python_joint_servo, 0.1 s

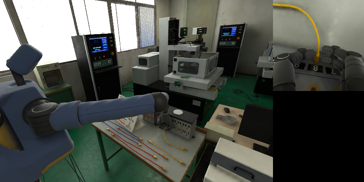R joints 91 39 -115 72 -63 5 25, 916 -406 906, 6 0 -100, -16 99 -1, 18, tips 0 -21 159, 15 19 159, -15 19 160. Torso joints 836. Base. Camera -15 -938 1787, 67 63 -40, 66 -74 -7
arm.servo_j([1.583, 0.687, -2.008, 1.263, -1.108, 0.092, 0.443])
arm.gripper.move(0.018)
arm.move_thumb(0.000, -0.021, 0.159)
arm.move_index(0.015, 0.019, 0.159)
arm.move_middle(-0.015, 0.019, 0.160)
torso.move(0.836)
base.move(0.000, 0.000, 0.000)

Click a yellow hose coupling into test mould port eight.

arm.gripper.move(0.026)
arm.move_thumb(0.000, -0.024, 0.159)
arm.move_index(0.015, 0.023, 0.160)
arm.move_middle(-0.015, 0.024, 0.160)
base.move(0.000, 0.000, 0.001)
